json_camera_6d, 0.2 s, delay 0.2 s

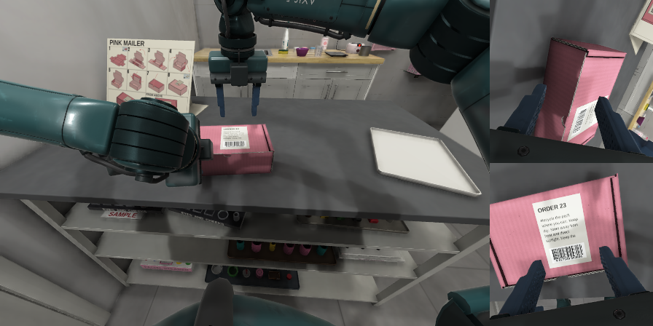R -16 -127 430, -2 69 73, 100 -5 7, 65. L -104 -15 386, -6 5 100, -5 -100 4, 59. Camera 330, 0 -78 -63
{"right": {"position": [-0.016, -0.127, 0.430], "rotation": [-0.087, -0.726, 0.682, 0.996, -0.052, 0.071], "gripper": 0.065}, "left": {"position": [-0.104, -0.015, 0.386], "rotation": [-0.997, 0.048, -0.062, -0.051, -0.998, 0.044], "gripper": 0.059}}

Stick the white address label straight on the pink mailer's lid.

{"right": {"position": [0.004, -0.176, 0.428], "rotation": [-0.087, -0.726, 0.682, 0.996, -0.052, 0.072], "gripper": 0.080}, "left": {"position": [-0.174, -0.039, 0.365], "rotation": [-0.996, 0.054, -0.067, -0.068, -0.970, 0.232], "gripper": 0.080}}
